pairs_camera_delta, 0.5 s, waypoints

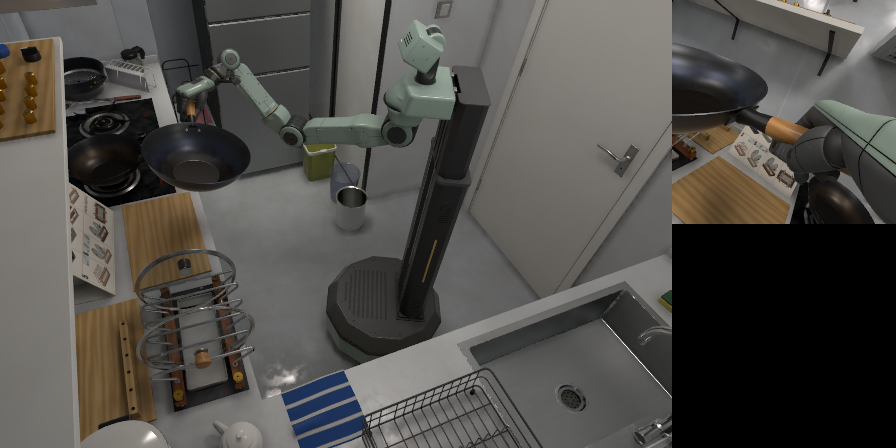R -508 -351 1635, -23 92 33, -74 5 -67, 0, tips 47 79 126, 25 75 152, 7 34 106, -13 41 78. Base. Camera 2198, 6 -68 -73

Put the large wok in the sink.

position x=+2 y=-4 z=-4 rotation rx=-4.9 ry=+0.6 rz=-1.0 thumb thumb_x=+7 thumb_y=+23 thumb_z=-26 index index_x=+0 index_y=-1 index_z=+0 middle middle_x=+0 middle_y=+0 middle_z=+0 ring ring_x=+0 ring_y=+2 ring_z=-4 | base forward=-131 left=-9 turn_left=+8.5
